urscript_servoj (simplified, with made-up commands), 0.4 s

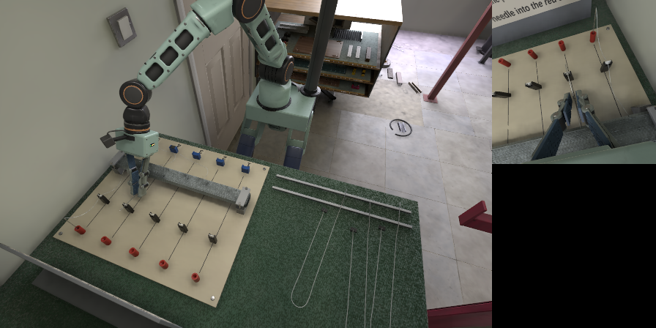R joints 10 31 -25 94 46 39 119, 625 -249 43, 50 0 -87, 0 -100 0, 13. Torso joints 236. Base. Camera 873 201 644, -58 -23 -78, -35 94 -2
servoj([0.1776, 0.5490, -0.4398, 1.6359, 0.8049, 0.6736, 2.0683])
rq_move(231)
set_torso([0.236])
set_base([0.000, 0.000, 0.0000])

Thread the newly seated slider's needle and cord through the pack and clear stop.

rq_move(255)
set_base([0.000, 0.000, 0.0001])
